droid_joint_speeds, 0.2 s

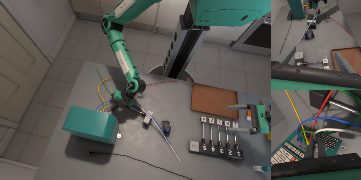R joints -13 42 -14 110 -12 -81 32, 440 -510 864, 37 -63 -68, 16 77 -62, 10. L joints 27 24 -32 99 84 -83 101, 520 44 1009, -17 -79 -59, -90 37 -24, 110. Torso joints 798. Base. Camera 691 -404 1662, -42 3 -91, 0 100 3

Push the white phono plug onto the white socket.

[-0.24, 0.08, 0.02, 0.00, -0.40, 0.67, 0.31, 1.00, 0.00, 0.00, 0.00, 0.01, 0.00, 0.00, 0.00, 0.00, 0.000, 0.000, 0.000, 0.00]
